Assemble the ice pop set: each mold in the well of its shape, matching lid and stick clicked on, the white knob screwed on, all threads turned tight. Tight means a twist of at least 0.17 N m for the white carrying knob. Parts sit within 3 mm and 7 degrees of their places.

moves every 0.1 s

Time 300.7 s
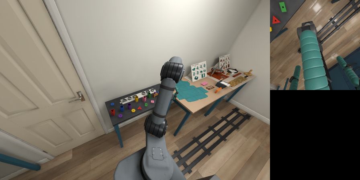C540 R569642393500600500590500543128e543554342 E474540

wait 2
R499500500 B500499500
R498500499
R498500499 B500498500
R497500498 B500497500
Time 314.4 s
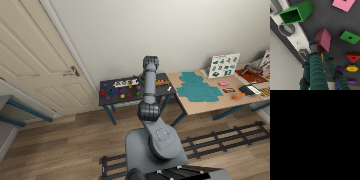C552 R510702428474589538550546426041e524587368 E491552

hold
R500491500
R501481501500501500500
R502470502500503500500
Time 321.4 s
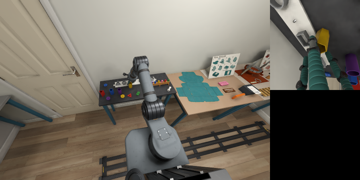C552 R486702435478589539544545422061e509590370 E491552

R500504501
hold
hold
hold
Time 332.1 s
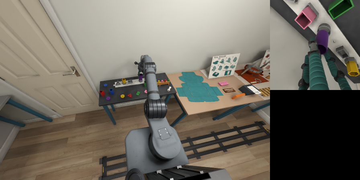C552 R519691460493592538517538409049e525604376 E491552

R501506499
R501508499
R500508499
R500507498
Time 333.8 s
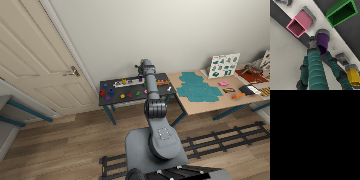C552 R520700460493592538517538409059e525610377 E491552

hold
hold
R500491500
R500482500
R498470500500499500500
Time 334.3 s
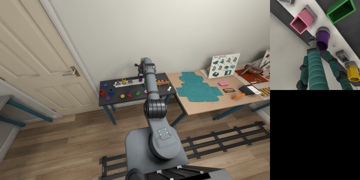C552 R519695459493592538517538409059e525607376 E491552

R495464497500497500500
R485464490500493501500
R473471482501490501500
R462484476501488501500
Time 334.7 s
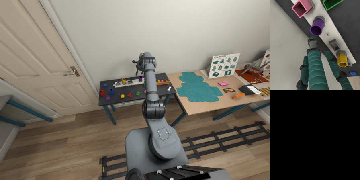C552 R511681454488591538527540413059e522592373 E491552

R457495472501487501500
R456500471501487501500
R456500471501487502500
R456500471501486502500
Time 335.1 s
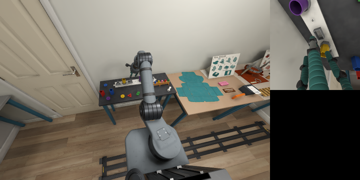C552 R491681442478590537543543421059e514581367 E491552

R455500470501485501500
R456501471501486501500
R454501470501486502500
R455500471501486502500
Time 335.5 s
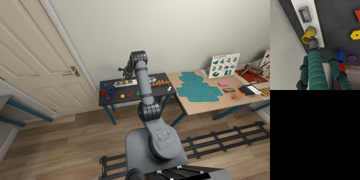C552 R472681429469589534558546433059e505576362 E491552

R456499471501486502500
R456500471501486502500
R456500471501486501500
R455500470501486501500
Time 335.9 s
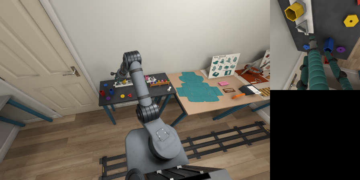C552 R453681417461588528570548447059e496574357 E491552

R456501471501487502500
R461510474501488502500
R468520479501489502500
R480527487501492501500
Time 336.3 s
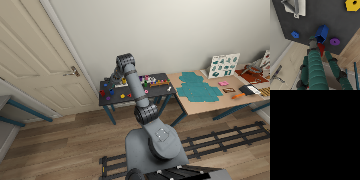C552 R437687406455586522577550461059e487577355 E491552

R491527494501495501500
R498523499
R500516500500499500500
R500508500500499500500
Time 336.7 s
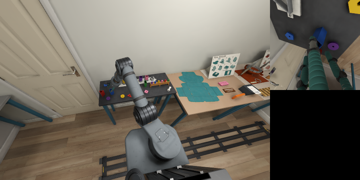C552 R436696405454586521578551463059e484584358 E491552

hold
hold
hold
R498504502
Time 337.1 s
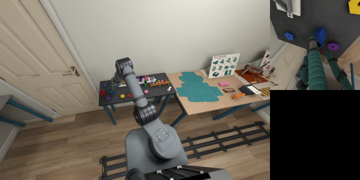C552 R435696406453586521578551464059e484585358 E491552

R496508505501499500500
R495511505
R494510504
R494509503
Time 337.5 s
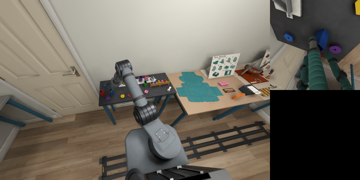C552 R433700407453586521578551465059e483589359 E491552

R495507503500500500475
R497505502
R499503501
hold
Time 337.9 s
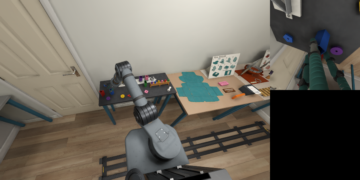C552 R432702408453586521578551465046e482592360 E491552

hold
hold
hold
hold
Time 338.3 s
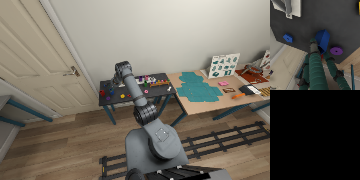C552 R432702408453586521578551465045e482592360 E491552

hold
hold
R500491500
R500480500500501500500
